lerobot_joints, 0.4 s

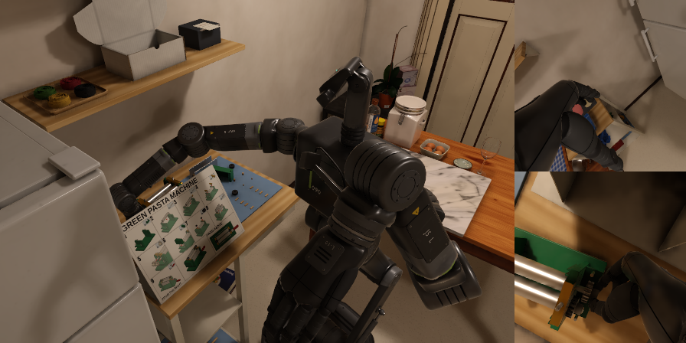R joints 82 50 -109 51 89 -82 -90, 448 -568 95, -16 -76 -63, -21 65 -73, 5, tips 16 32 124, 16 58 126, 7 45 63, -10 43 56, -22 42 51. L joints 114 36 -48 63 63 -114 17, 516 322 621, 0 0 -100, -100 0 0, 96, tips 15 12 123, 21 -106 124, 4 -106 125, -13 -107 122, -28 -104 102. Torso joints 362. Base. Camera 746 514 1090, -50 -62 -61, -77 63 -2
{"right_j1.pos": 82.0, "right_j2.pos": 50.1, "right_j3.pos": -108.8, "right_j4.pos": 50.6, "right_j5.pos": 89.3, "right_j6.pos": -82.3, "right_j7.pos": -90.4, "right_grip.pos": 5, "right_thumb_x.pos": 16.0, "right_thumb_y.pos": 32.2, "right_thumb_z.pos": 124.2, "right_index_x.pos": 16.4, "right_index_y.pos": 58.4, "right_index_z.pos": 125.6, "right_middle_x.pos": 6.5, "right_middle_y.pos": 45.2, "right_middle_z.pos": 62.8, "right_ring_x.pos": -10.3, "right_ring_y.pos": 42.9, "right_ring_z.pos": 55.6, "right_little_x.pos": -22.0, "right_little_y.pos": 41.6, "right_little_z.pos": 50.5, "left_j1.pos": 113.5, "left_j2.pos": 36.0, "left_j3.pos": -48.0, "left_j4.pos": 63.1, "left_j5.pos": 62.8, "left_j6.pos": -113.6, "left_j7.pos": 17.0, "left_grip.pos": 100, "left_thumb_x.pos": 15.0, "left_thumb_y.pos": 12.0, "left_thumb_z.pos": 123.1, "left_index_x.pos": 21.1, "left_index_y.pos": -105.7, "left_index_z.pos": 124.2, "left_middle_x.pos": 4.0, "left_middle_y.pos": -106.2, "left_middle_z.pos": 125.3, "left_ring_x.pos": -12.5, "left_ring_y.pos": -106.9, "left_ring_z.pos": 121.5, "left_little_x.pos": -28.1, "left_little_y.pos": -104.4, "left_little_z.pos": 102.2, "t1.pos": 361.7, "forward.pos": 0.0, "left.pos": 0.0, "turn_left.pos": 0.0}

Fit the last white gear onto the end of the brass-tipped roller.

{"right_j1.pos": 82.3, "right_j2.pos": 52.4, "right_j3.pos": -108.8, "right_j4.pos": 54.0, "right_j5.pos": 88.6, "right_j6.pos": -82.1, "right_j7.pos": -89.2, "right_grip.pos": 0, "right_thumb_x.pos": 17.1, "right_thumb_y.pos": 41.3, "right_thumb_z.pos": 121.9, "right_index_x.pos": 17.7, "right_index_y.pos": 48.5, "right_index_z.pos": 122.3, "right_middle_x.pos": 6.5, "right_middle_y.pos": 45.2, "right_middle_z.pos": 62.8, "right_ring_x.pos": -10.5, "right_ring_y.pos": 43.2, "right_ring_z.pos": 55.5, "right_little_x.pos": -21.3, "right_little_y.pos": 40.7, "right_little_z.pos": 51.0, "left_j1.pos": 113.5, "left_j2.pos": 36.0, "left_j3.pos": -48.0, "left_j4.pos": 63.1, "left_j5.pos": 62.8, "left_j6.pos": -113.6, "left_j7.pos": 17.0, "left_grip.pos": 100, "left_thumb_x.pos": 15.0, "left_thumb_y.pos": 12.0, "left_thumb_z.pos": 123.1, "left_index_x.pos": 21.1, "left_index_y.pos": -105.7, "left_index_z.pos": 124.2, "left_middle_x.pos": 4.0, "left_middle_y.pos": -106.2, "left_middle_z.pos": 125.3, "left_ring_x.pos": -12.5, "left_ring_y.pos": -106.9, "left_ring_z.pos": 121.5, "left_little_x.pos": -28.1, "left_little_y.pos": -104.4, "left_little_z.pos": 102.2, "t1.pos": 361.7, "forward.pos": 0.1, "left.pos": 0.1, "turn_left.pos": 0.0}
